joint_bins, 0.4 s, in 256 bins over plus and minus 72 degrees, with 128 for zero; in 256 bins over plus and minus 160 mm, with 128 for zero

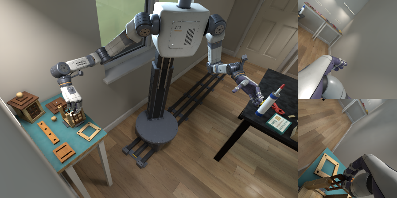R joints -24 41 54 89 82 -80 -82, 331 -628 130, 23 -17 -96, 78 62 8, 0, tips 15 41 124, 23 54 125, 7 54 125, -10 42 56, -22 42 51. L joints -7 23 -1 134 11 -40 99, 528 206 319, 69 -71 -13, -72 -69 -1, 96, tips 15 12 123, 21 -106 124, 4 -106 125, -13 -107 122, -28 -104 102. Torso joints 802. Base. Camera 971 -423 815, -68 21 -70, 22 97 8

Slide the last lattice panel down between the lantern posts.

128 127 130 126 130 127 124 0 128 128 128 128 128 128 128 128 128 128 128 128 128 128 128 128 128 128 128 128 128 128 255 128 128 128 128 128 128 128 128 128 128 128 128 128 128 128 128 128 128 128
